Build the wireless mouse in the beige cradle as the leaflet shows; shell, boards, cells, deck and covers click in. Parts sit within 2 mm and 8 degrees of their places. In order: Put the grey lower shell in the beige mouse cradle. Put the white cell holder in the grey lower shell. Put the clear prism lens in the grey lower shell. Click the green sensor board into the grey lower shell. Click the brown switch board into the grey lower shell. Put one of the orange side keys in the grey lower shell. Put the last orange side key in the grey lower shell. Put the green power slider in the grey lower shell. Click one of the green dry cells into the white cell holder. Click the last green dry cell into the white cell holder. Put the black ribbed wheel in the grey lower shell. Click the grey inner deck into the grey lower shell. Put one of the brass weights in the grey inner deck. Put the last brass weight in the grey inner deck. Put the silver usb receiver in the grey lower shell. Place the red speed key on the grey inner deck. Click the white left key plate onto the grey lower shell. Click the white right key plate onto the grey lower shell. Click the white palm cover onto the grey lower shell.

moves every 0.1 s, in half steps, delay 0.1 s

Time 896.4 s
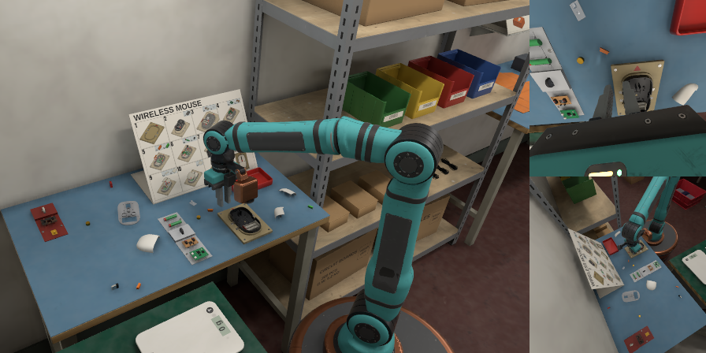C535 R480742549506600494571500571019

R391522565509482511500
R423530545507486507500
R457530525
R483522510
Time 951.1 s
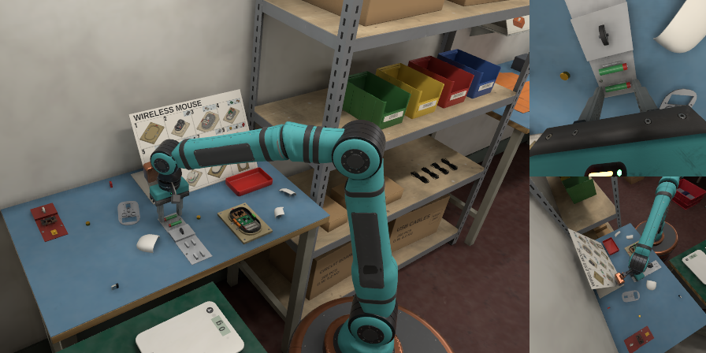C535 R444754540498600503418500443043

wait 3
R502480500500500502490
R506464499
R526448497
R554446494500500500500
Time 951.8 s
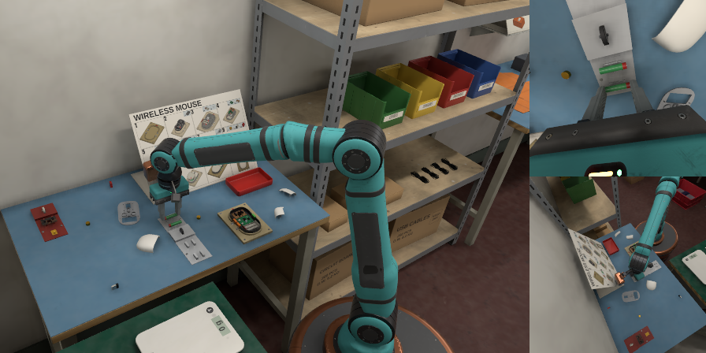C535 R444751540498600503418500443043

R593456489500500498500
R627468483498500498500
R649482481
R659492480498500498500
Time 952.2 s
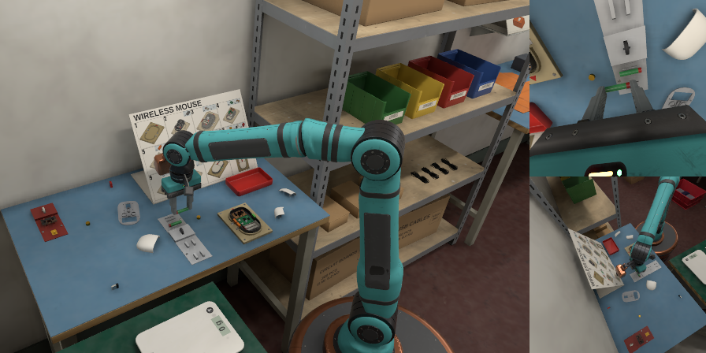C535 R460745538498600502418500443043

R661498479
R661500479498500496500
R659500480
R655502480498500496500
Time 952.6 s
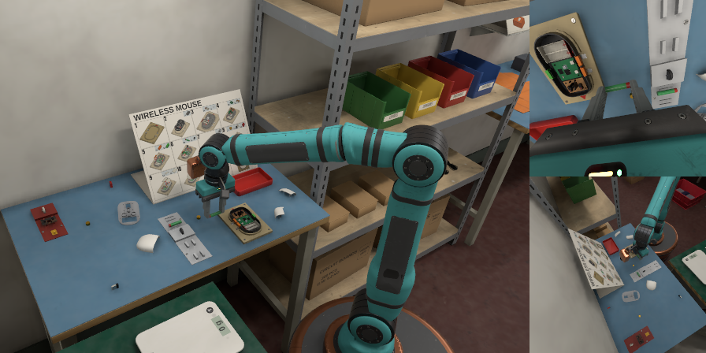C535 R486744534499600501418500443043

R635508482
R607516486
R567520490
R534520494
